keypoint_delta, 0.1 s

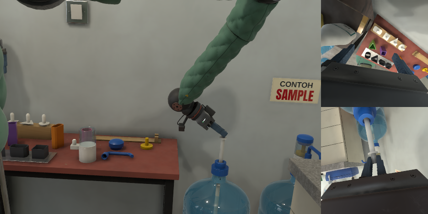R 252 361 1094, 82 57 4, -4 0 100, 13. L -662 180 1187, 0 100 0, 95 0 30, 110. Camera 1238, 1 24 97, 100 -5 0

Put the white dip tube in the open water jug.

R499550500500501512501501487 L500500500500500500500500500
